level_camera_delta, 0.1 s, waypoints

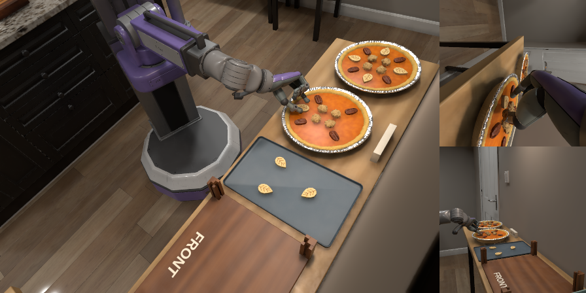R 135 652 600, 60 66 -45, 60 0 80, 12, tips 15 25 122, 15 69 122, 7 34 82, -8 31 74, -18 31 66. Base. Camera 1543, -14 80 58, 99 17 0

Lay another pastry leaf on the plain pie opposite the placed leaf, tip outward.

R444486397501545500507t500497500i499505501m500501504r500500504l500501504 B500500500
